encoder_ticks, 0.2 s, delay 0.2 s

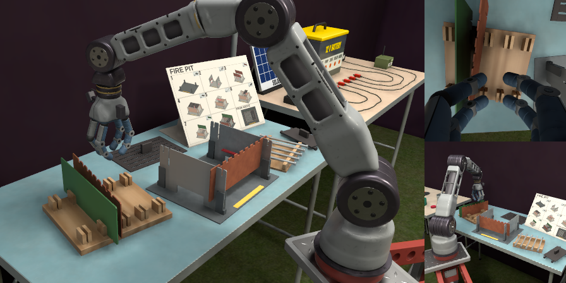R joints 41 32 82 -1 65 113, 780 -415 180, 0 -2 -100, -90 -43 1, 21, tips 18 -19 147, 18 19 146, -18 19 146, -18 -18 146. Torso joints 293. Base. Camera 972 585 681, -39 -82 -42, -91 41 6
2519,2416,2982,2038,2783,3337,21,18,-19,147,18,19,146,-18,19,146,-18,-18,146,293,0,0,2048

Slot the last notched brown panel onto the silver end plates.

2493,2494,2874,2046,2825,3497,21,18,-19,147,18,19,146,-18,18,146,-18,-18,146,293,0,0,2048
